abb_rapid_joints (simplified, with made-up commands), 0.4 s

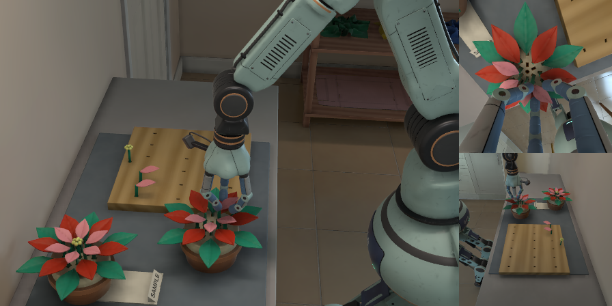R joints -7 12 123 0 34 153, 383 53 150, 5 2 -100, -83 -56 -5, 21, tips 0 -12 148, 19 10 147, -19 10 147. Torso joints 254. Base. Camera 318 1021 976, 5 -81 -59, -100 -7 2
MoveAbsJ [-7.0,11.8,122.6,-0.1,34.0,153.2], v10, fine, tool0;
g_MoveTo 21.1;
Set_thumb [0.0,-12.2,147.6];
Set_index [19.2,10.3,147.0];
Set_middle [-19.2,10.1,147.0];
Set_torso [254.0];
Set_base [0.0,0.0,0.0];

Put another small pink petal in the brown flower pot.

MoveAbsJ [-7.0,11.8,122.6,0.1,34.0,153.0], v10, fine, tool0;
g_MoveTo 4.1;
Set_thumb [0.0,-10.2,146.8];
Set_index [14.0,9.8,145.8];
Set_middle [-16.1,10.4,145.7];
Set_base [0.1,0.0,0.0];
